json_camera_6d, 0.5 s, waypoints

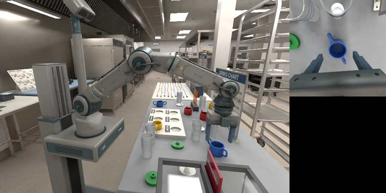R 320 183 640, 0 96 27, 99 4 -14, 82. Base. Camera 422, 0 -97 -26
{"arm": {"position": [0.320, 0.183, 0.640], "rotation": [0.144, -0.263, 0.954, 0.990, 0.042, -0.138], "gripper": 0.082}, "base": [0.000, 0.000, 0.000]}

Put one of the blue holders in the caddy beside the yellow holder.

{"arm": {"position": [0.322, 0.194, 0.649], "rotation": [0.145, -0.262, 0.954, 0.989, 0.039, -0.139], "gripper": 0.076}, "base": [0.000, 0.000, 0.000]}
